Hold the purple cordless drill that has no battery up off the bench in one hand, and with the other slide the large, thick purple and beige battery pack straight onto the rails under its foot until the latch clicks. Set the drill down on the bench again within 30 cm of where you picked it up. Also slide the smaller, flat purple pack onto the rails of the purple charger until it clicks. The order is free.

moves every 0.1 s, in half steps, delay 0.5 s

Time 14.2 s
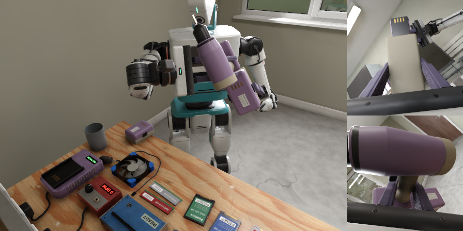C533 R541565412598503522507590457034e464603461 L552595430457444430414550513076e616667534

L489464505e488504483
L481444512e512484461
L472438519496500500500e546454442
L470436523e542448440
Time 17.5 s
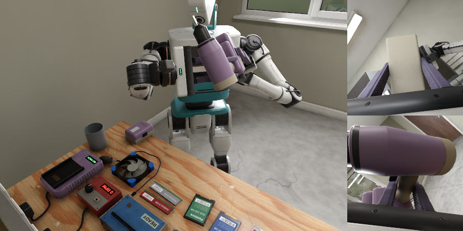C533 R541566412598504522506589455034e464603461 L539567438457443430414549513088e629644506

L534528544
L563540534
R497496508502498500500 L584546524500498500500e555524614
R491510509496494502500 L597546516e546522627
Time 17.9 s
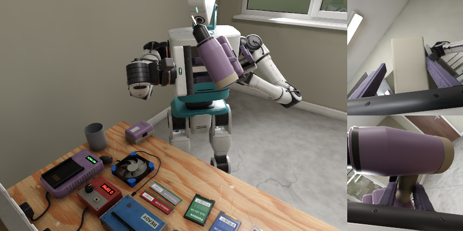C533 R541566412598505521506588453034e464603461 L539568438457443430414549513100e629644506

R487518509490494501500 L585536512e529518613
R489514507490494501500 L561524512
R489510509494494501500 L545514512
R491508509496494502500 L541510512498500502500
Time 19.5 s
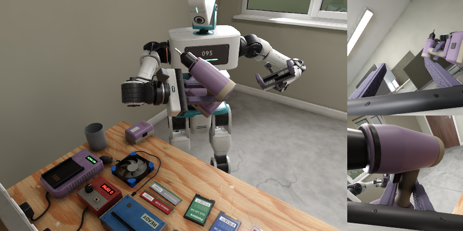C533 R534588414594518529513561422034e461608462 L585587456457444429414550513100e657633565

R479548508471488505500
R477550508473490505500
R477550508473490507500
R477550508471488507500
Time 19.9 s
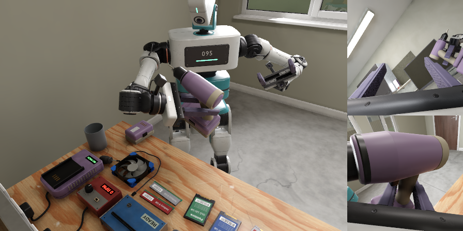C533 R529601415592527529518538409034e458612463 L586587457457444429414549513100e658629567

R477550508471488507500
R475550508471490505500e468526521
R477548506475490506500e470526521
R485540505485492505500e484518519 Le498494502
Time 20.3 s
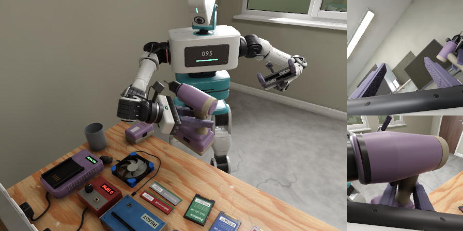C533 R525614416589537528524514404034e454618465 L586587457457443429414549513100e658629567

R494524503493496505500e495508514
R498506504e497502510
Re500498502
Le500490502
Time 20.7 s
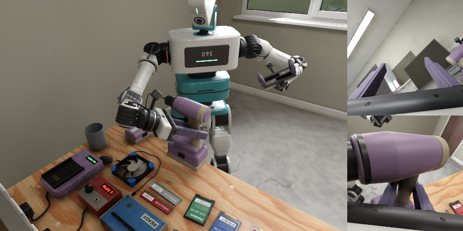C533 R520628417586545524531490406034e449624469 L586588457457444429414549513100e658630567

R498486504500498504500
hold
R498490504
R498486502500500502500
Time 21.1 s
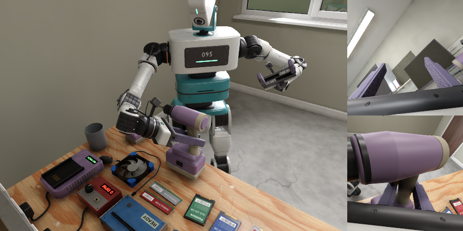C533 R519635417585547523533485407034e447628471 L586587457457443429414549513100e658630567

hold
L501496508
hold
hold
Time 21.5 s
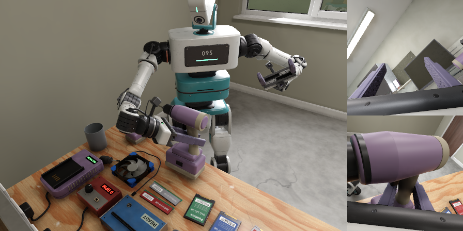C533 R519634417585548523534484407034e447627471 L586587457458443429414549513100e658629567

R500492502502506500500 L502498504
R502496500502514498500
R504500500504522496500
R504500500505528494500
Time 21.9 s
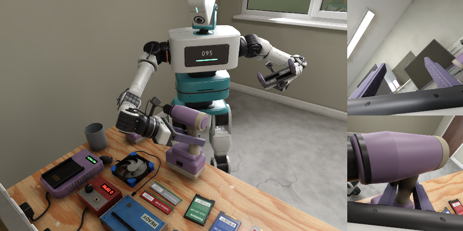C533 R519634417585548523534484407034e447627471 L587587458457444429414549513100e658629568

R502502500505528494500
R502502500505522494500
R500502500504514498500
R500504502504506500500
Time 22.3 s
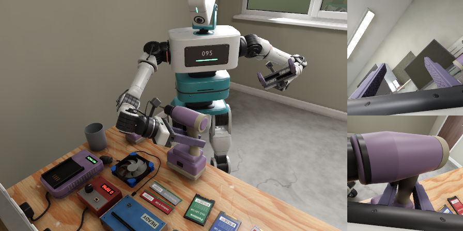C533 R519635416587546517527484405034e445630473 L587587458457443429414549513100e658628568

R498498502
hold
hold
R498490502502500504500
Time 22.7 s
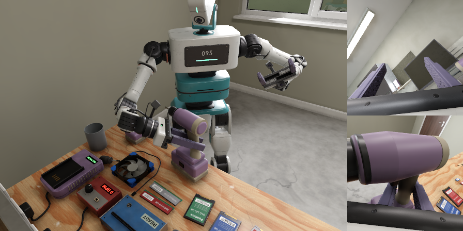C533 R521639415592540501507485401034e439640481 L587587458457443429414549513100e658628568

hold
hold
hold
hold
hold
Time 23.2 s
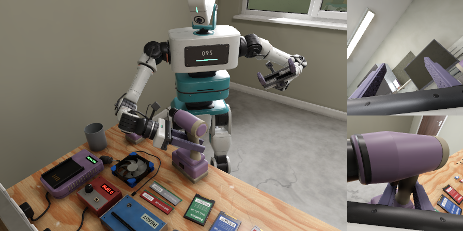C533 R520640415592540499505486401034e439641483 L587587458457443429414549513100e658628568

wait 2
R498490504502500504540
R500498502500500500540
R500498502500500500540
R500498504500500502540
R500498504500500502540
R499502506502500502524
hold
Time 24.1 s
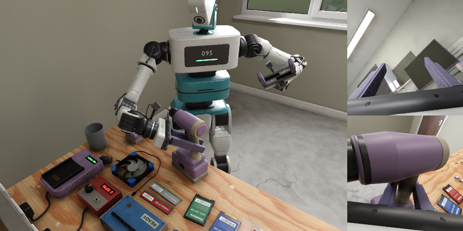C533 R520640415591540499506486401034e439641483 L587587458457443429414549513100e658629568

hold
hold
hold
hold
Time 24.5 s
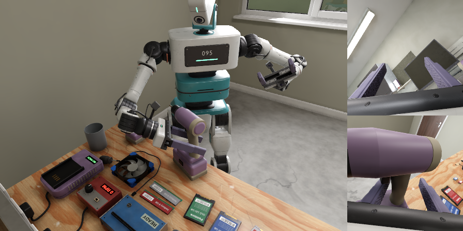C533 R521639415592539499506485401074e439641483 L587587458458443429414549513100e658628568

hold
hold
hold
R483504510
R460506518498500498500
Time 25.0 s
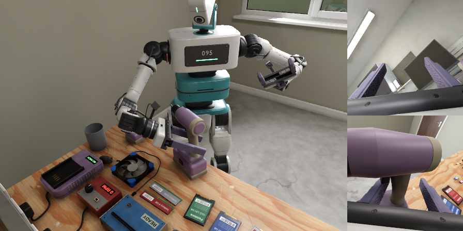C533 R521639415592540499506486401076e439641483 L587587458458443429414549513100e658628568

R432490515
R411472507502500500500
R405466507508506503500
R408472511514512505503
R428484517521518508500
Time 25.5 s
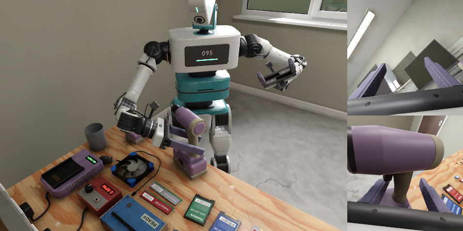C533 R518640417592540499505486401076e438641484 L587587458458443429414549513100e658628568

R448492519525522510505
R462498518527524511500e467490529
R468502519527524511507e471490525
R472504517527524511500
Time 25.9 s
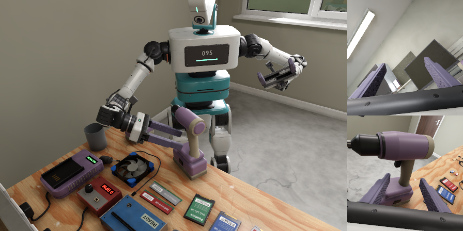C533 R499635419591541497502489401076e428638488 L587587458457443429414549513100e658628568

R476504518527524511500
R476504520527524511500
R476504520527524511504
R476504518527524511500
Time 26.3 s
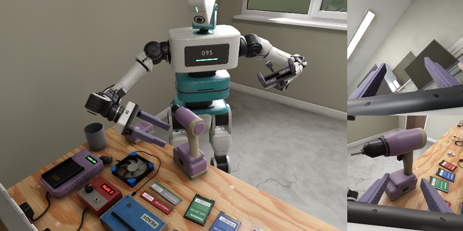C533 R488633423587548490485507401083e419635495 L587587458457443430414549513100e658628568

R476504518527524511500
R476504520527524511500
R476504520527524511503
R476504520527524511500
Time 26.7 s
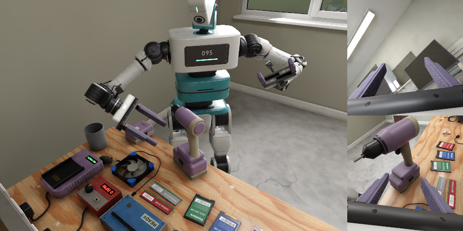C533 R482634427580558486466524409087e412631500 L587587458457443430414549513100e658628568

R478504520527524511500
R478504520527524509500
R476504520525524510504
R476506522525522510500
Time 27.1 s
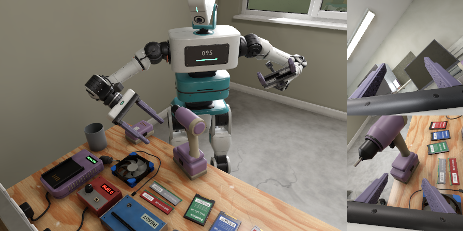C533 R477635431572568484448538424090e407626504 L587587458457443429414549513100e658628568

R476506522527524511500
R476506522527524511500
R474506524527524511503
R476506524527524511500
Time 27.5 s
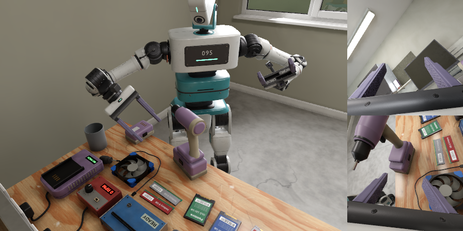C533 R472636435564576486432547444094e404621506 L587587458457443429414549513100e658628568

R476508524527524511500
R476510524527524511500
R473510526527524511503
R473510526527524511500e494482503
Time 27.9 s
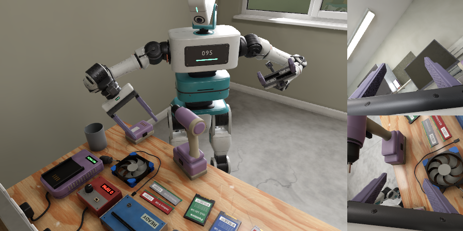C533 R467637440555583491420550467097e402617506 L587587458458443429414549513100e658628568

R473512526527524511500e494480503
R473514526527524511500e496488504
R475516526527524511500e496488504
R475520526527524511500e495490506
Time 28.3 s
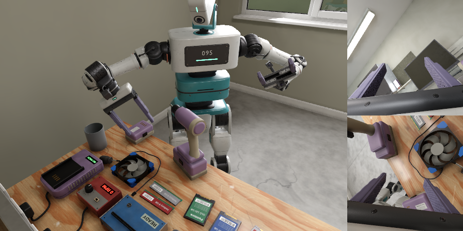C533 R461639445547588499412547493100e401614507 L587587458458443429414549513100e658628568

R475520526527522511500
R475524526527524511500
R475526526525524510500e495492508
R475528526525524510500e495488506
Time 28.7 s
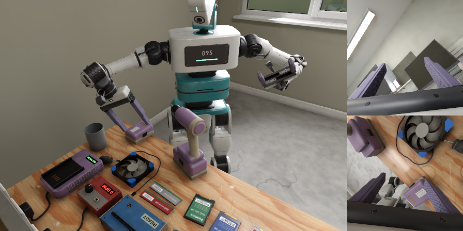C533 R455642451541591509410538518100e400611507 L587587458457443429414549513100e658629568

R478528524527524511500e498494504
R480528524527524511500
R480526524525522510500
R482520520519516508500
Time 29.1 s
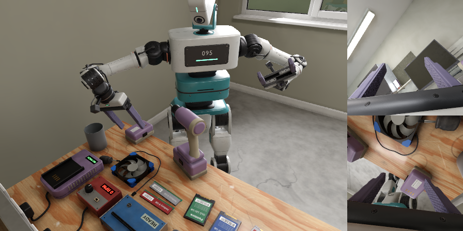C533 R450647456536591521412525541100e399609508 L587587458457443429414549513100e658629568

R487514513514512505500
hold
R498502502502502502500
hold
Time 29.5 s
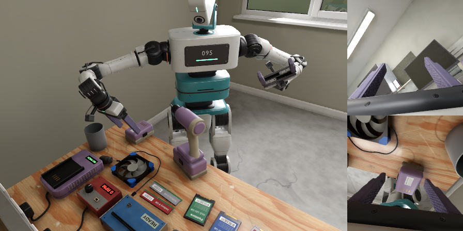C533 R445653462534588533420508560100e399608509 L587587458457443429414549513100e658628568

hold
R507520507
R513540513500500500496
R514552517
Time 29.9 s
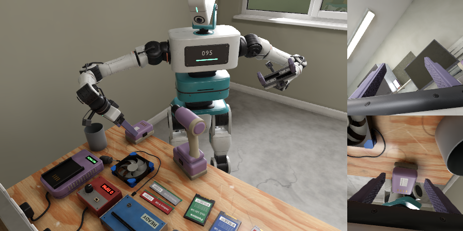C533 R443656464534586538425500566100e398609510 L587587458457443429414549513100e658628568

R516554518
R515544515
R511530511
R507516507
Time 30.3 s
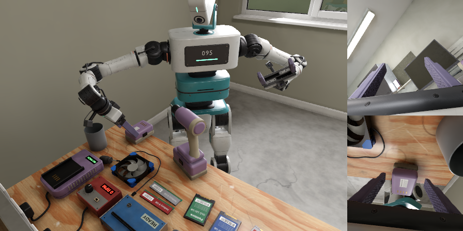C533 R444658465533587538425500566100e398609510 L587587458457443429414549513100e658628568

hold
hold
R500500500500500500460
R500500500500500500460
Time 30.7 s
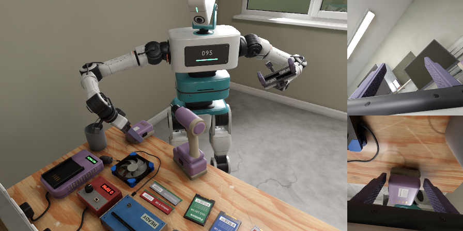C533 R447669469533587538425500566096e397609513 L587587458457443429414549513100e658628568

R500500500500500500460
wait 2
R498500500500500500460
R500500500500500500490
R500500500500500500490
R500500500500500500490
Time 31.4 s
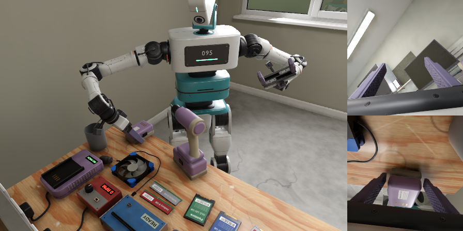C533 R448670469533587538425500566096e397609514 L587587458457443429414549513100e658628568

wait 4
R498480496496494504500
R497460492491488507500
R499450490485482509500
R499450488481478508500
R495456485479476510500
R498462484479474510500
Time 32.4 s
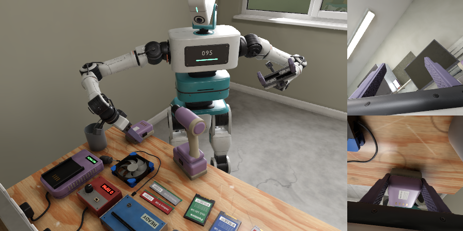C533 R448670469533587537425500566076e397609514 L587587458457443429414549513100e658628568

R499470486479474510500
R497472486479476510500
R495472487477476508500
R497474488477474508500
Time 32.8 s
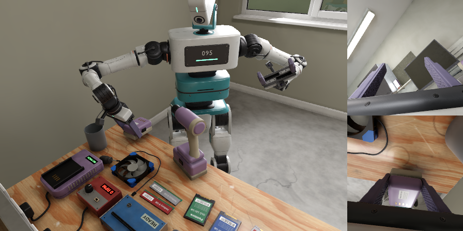C533 R447662467522593530417501556076e397607513 L587587458457443429414549513100e658628568

R499476488477474506500
R499478488478476504500
R497480490478476502500
R497480492478474502500
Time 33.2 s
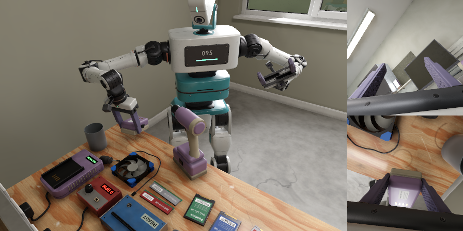C533 R446655464509598517408502539076e397606512 L587587458458443429414549513100e658628568

R497482490476474502500
R499484490474476501500
R499484494476476500500
R497486494476474498500
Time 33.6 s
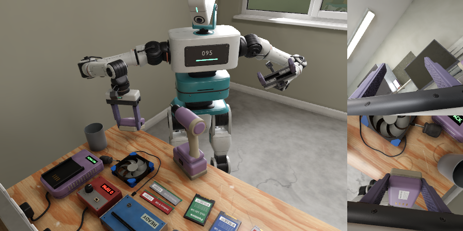C533 R446651461502600499402503520076e396602516 L587587458458443429414549513100e658628568

R497488494476474496500
R497488494474474495500
R497490494474476495500
R497492494477476494500
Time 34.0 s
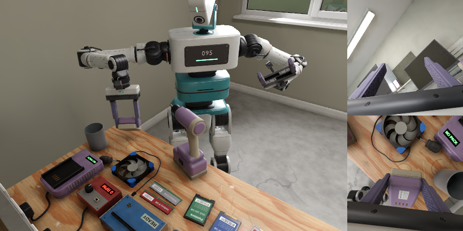C533 R445648458503598480400503500076e393592527 L587587458457443429414549513100e658628568

R496492496477474492500
R494494495477474492500
R492496495477476490500
R494496495477476490500
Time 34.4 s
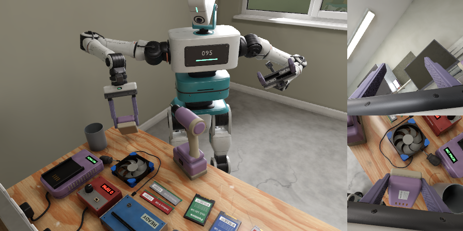C533 R445646457511592463402504480076e394579543 L587587458457443429414549513100e658628568

R492498495477474490500
R492498497477474490500
R492500499477474490500
R492502499477474490500
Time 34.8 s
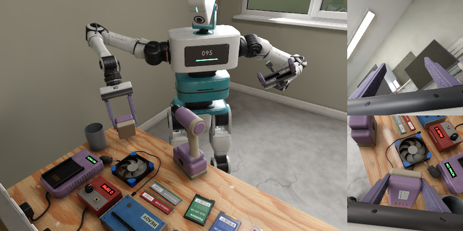C533 R444645455525583450408504461076e398574557 L587587458457443430414549513100e658628568

R492506499479476488500
R494508497481476488500
R496508500485480490500
R496506500489488493500
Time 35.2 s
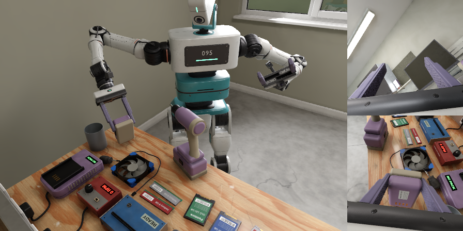C533 R442645454542570442417504444076e398581565 L587587458457443429414549513100e658628568

R498502500494494495500
hold
hold
hold
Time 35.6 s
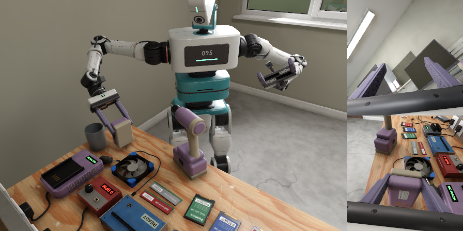C533 R440647454559556442429501429076e397593566 L587587458457443429414549513100e658628568

R500496502
hold
R500496502
hold
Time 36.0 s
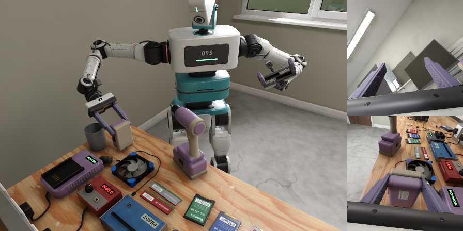C533 R440648453565550443434501425076e397597565 L587587458457443429414549513100e658628568

R500496502
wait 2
R500502502498500500500
R500508502
R500512500496500500500
R502512500496500500521
hold
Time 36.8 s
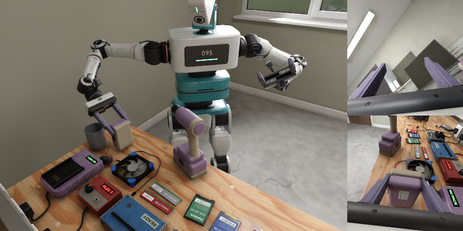C533 R440648454565551443434500425076e397597566 L587587458457443429414549513100e658628568

R500500502
hold
hold
hold
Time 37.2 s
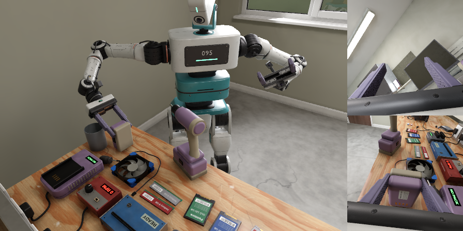C533 R440651454565549442434499425076e397598566 L587587458457443429414549513100e658628568

hold
hold
hold
hold
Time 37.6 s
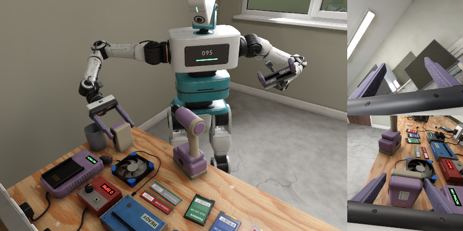C533 R440651454565549442434499425097e397598566 L587587458457443429414549513100e658628568

R500502498
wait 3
R500502500505500507500
R502504498511500513500
R502506498518500520500
